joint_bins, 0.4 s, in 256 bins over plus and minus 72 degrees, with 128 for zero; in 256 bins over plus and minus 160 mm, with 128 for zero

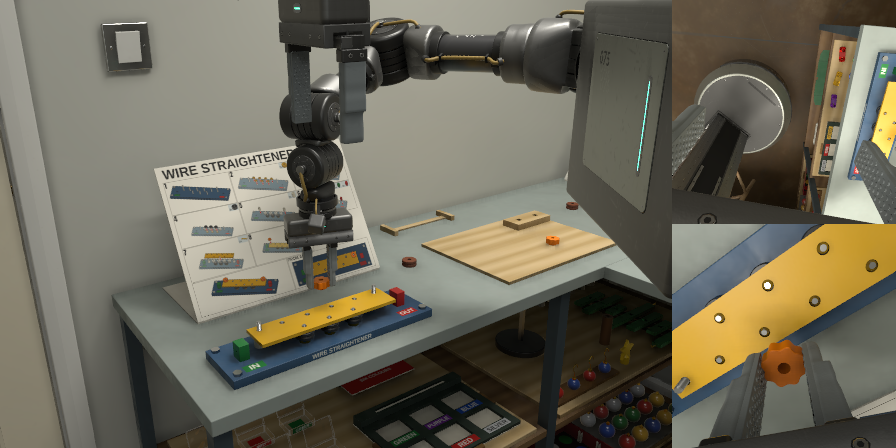R joints 93 35 -112 101 -69 -1 -133, 509 -268 95, -1 0 -100, 95 31 -1, 28. L joints 149 10 -128 106 -49 49 -145, 457 107 442, 0 0 -100, 50 -87 0, 110. Torso joints 737. Base. Camera 396 734 554, 8 -94 -33, -100 -7 -3

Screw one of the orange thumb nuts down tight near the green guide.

128 105 126 96 130 140 98 41 128 128 128 128 128 128 128 255 128 128 128 128
